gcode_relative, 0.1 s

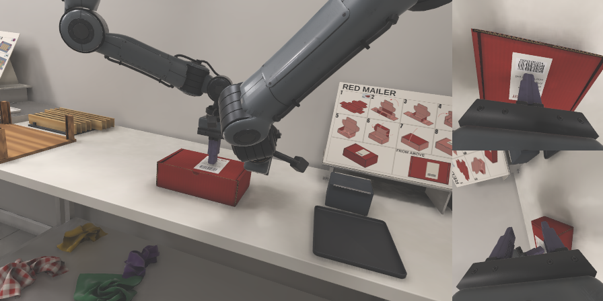R 117 -199 170, 90 0 -43, -43 0 -90, 56. L 215 -30 98, 0 0 -100, 0 100 0, 0. Base. Camera -574 -298 398, 91 27 -31, 31 -94 11

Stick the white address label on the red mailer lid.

T2 G91 G1 X-8.3 Y0.0 Z-1.3
